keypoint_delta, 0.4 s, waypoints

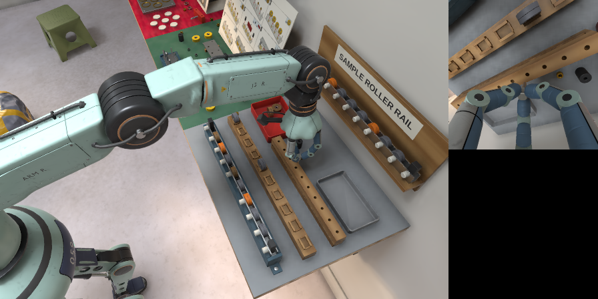R 158 670 457, 6 99 -15, 63 8 77, 8, tips 0 -12 147, 9 5 145, -12 8 147. Base. Camera 778, -4 81 58, 100 5 0

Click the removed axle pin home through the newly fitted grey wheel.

R500491500505501506495500494t500507497i494497497m509492495 B500500500
